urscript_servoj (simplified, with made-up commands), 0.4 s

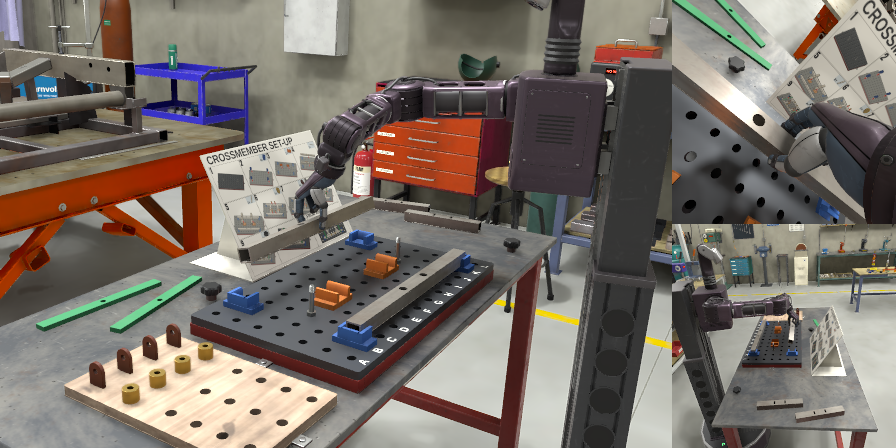R joints 87 2 -99 82 66 -82 98, 503 109 125, -25 9 -96, 94 -23 -26, 23, tips 14 23 104, 20 59 105, 6 59 105, -8 36 47, -18 35 43. Torso joints 694. Base. Camera 43 1466 588, 28 -91 -31, -95 -30 3
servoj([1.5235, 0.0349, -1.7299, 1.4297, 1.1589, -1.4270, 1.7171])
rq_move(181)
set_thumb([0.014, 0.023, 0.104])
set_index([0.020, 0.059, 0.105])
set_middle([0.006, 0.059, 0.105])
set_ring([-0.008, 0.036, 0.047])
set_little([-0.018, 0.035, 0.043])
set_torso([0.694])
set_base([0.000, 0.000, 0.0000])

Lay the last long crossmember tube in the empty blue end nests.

servoj([1.5881, -0.0306, -1.8991, 1.3777, 1.2539, -1.2862, 1.7838])
rq_move(228)
set_thumb([0.017, 0.051, 0.092])
set_index([0.019, 0.044, 0.101])
set_middle([0.005, 0.043, 0.099])
set_ring([-0.008, 0.037, 0.047])
set_torso([0.688])
set_base([0.000, 0.000, 0.0001])
